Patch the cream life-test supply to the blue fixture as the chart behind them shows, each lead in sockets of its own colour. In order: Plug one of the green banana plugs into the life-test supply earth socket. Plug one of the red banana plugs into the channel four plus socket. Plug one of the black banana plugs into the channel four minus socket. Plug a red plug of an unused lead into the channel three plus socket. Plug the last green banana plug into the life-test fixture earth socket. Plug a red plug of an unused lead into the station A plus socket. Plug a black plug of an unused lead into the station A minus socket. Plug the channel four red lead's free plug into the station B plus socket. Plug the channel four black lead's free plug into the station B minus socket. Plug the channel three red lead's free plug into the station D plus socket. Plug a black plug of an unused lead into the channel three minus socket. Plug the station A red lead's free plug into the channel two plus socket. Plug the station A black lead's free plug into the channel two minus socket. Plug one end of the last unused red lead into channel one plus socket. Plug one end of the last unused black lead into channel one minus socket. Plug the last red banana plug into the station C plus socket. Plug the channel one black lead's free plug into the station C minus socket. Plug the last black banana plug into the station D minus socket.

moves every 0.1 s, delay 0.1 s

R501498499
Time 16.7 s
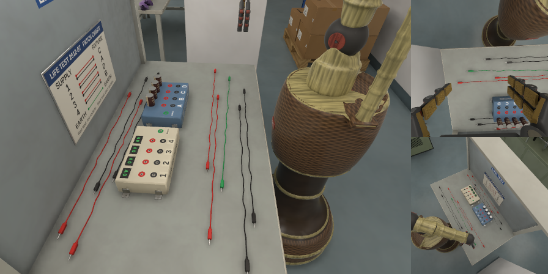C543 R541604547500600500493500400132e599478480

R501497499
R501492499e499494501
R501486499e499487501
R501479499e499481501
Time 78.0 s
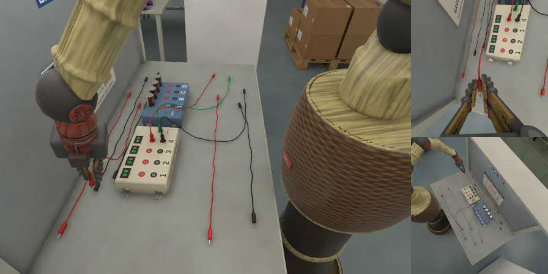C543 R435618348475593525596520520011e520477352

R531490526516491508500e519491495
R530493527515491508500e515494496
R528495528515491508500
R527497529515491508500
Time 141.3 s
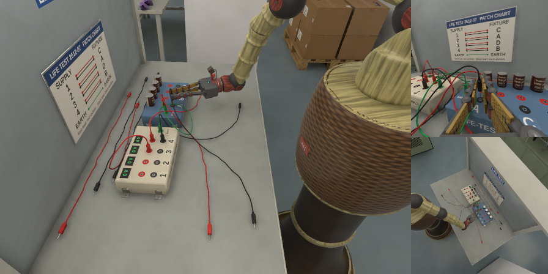C543 R468653483404507473473499596011e564555463

R501505499
R501503499
R501502499
R501502499
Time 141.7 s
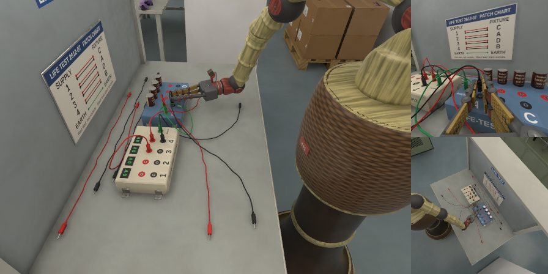C543 R468656483404507473473499596011e564558463

R501502499
hold
hold
R502503499
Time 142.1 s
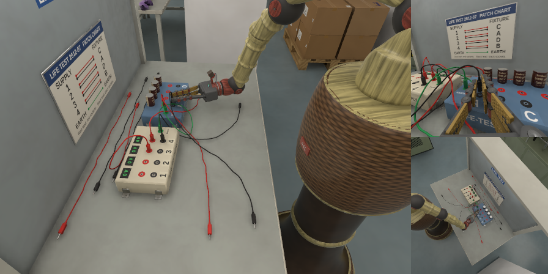C543 R468657483404506473473499596011e564560463

R502506498500500499500
R502509498
R502510498501500498500
R502510498501500497500
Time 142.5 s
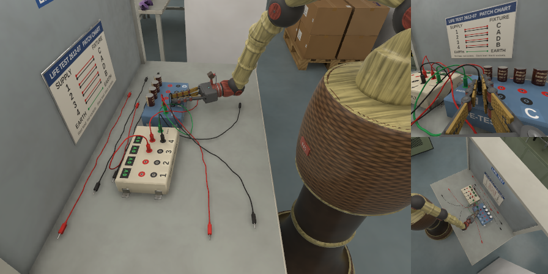C543 R468659483404506473473499596011e564562463

R502512497
R502512497501500496500
R502511497
R502512497
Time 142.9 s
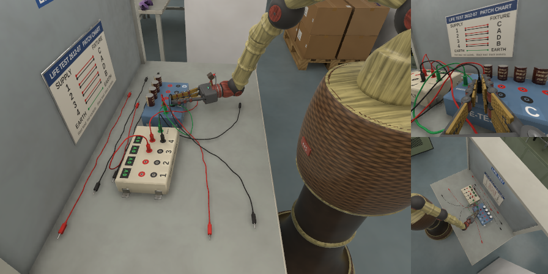C543 R468660483404507472472499596011e564563463

R502511497
R502507498500501497500
R502503498500501498500
R502499498500501499500
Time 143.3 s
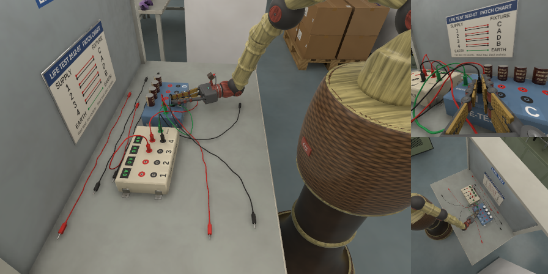C543 R468660483404506472472499596011e564564463

R502497499500501500500
R502496499
hold
R502496499500500500500
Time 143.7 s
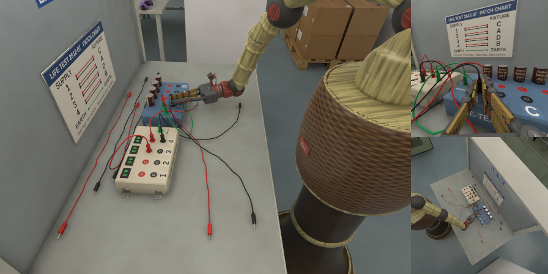C543 R468660483404507473473499596011e564563463

hold
R502496499500500500511
hold
hold
hold
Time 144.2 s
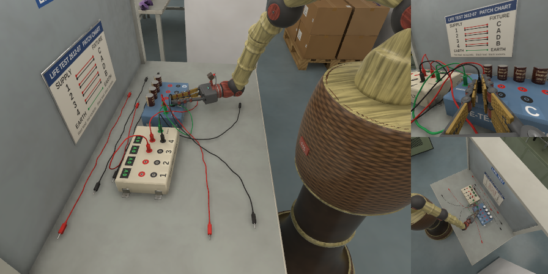C543 R468660483404507473473499596011e564562463

hold
hold
R501499500
R507498501
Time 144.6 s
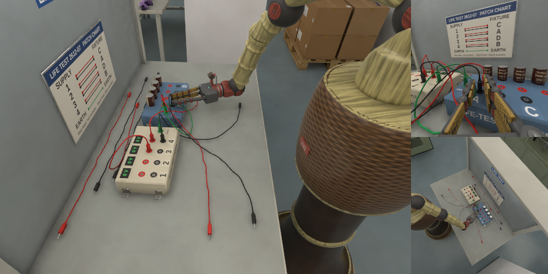C543 R469660483404507473473499596022e564562463

R516496503
R527493506
R534490508500499500500
R538482508504497496500
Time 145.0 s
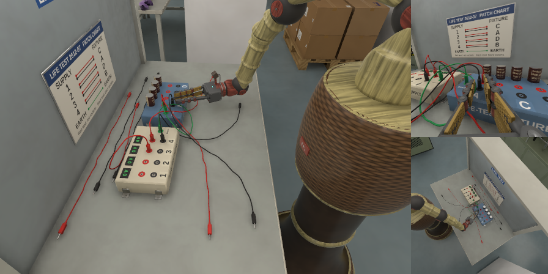C543 R472659484404507473473499596022e568560465

R536473509509494491500
R530471515511492489500
R525476522512491488500
R519484529512492487500
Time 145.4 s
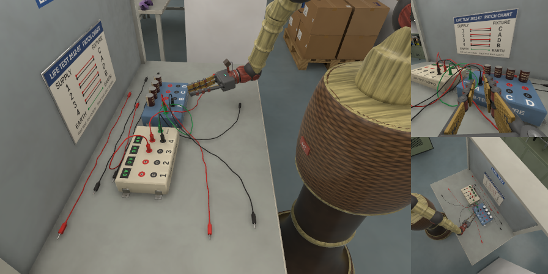C543 R489650489407519469467493594022e576543470

R515489534512492487500
R512493534512492487500
R512495535513492487500
R511496534513492487500
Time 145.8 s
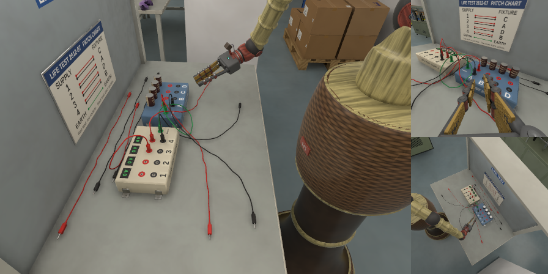C543 R496646503416541464455484588022e580531473

R511498533512492487500
R510499532512492487500
R510500531513493487500
R509500532513493487500
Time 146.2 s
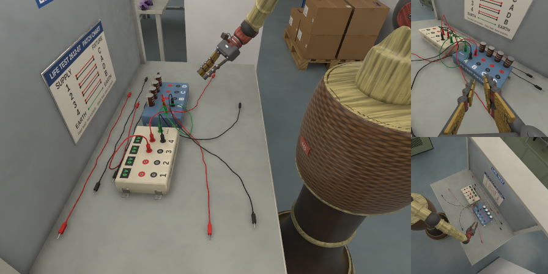C543 R500646517430562464442479578022e579526477

R509501531512493487500
R509501532512493488500
R510502532513492488500
R510503532513492487500
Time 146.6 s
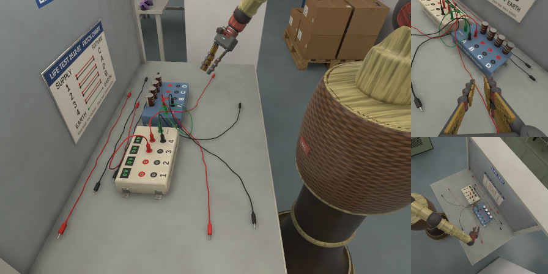C543 R503647531446579470430478568022e576525479

R509504532513493487500
R509504532512493487500
R509505533513493487500
R509507534513493487500
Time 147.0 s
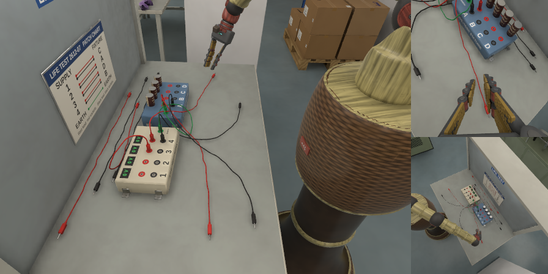C543 R507649543462590479421480557022e572527481

R509508534513493488500
R509509534512493488500
R509511534511493488500
R508514531511494489500
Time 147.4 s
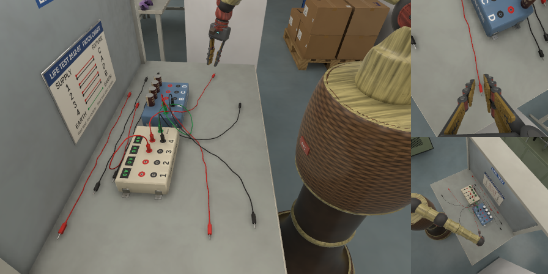C543 R511653561483598495411487544022e568534483

R507517526510495491500
R506518519508496493500
R505518512506496495500
R503516504
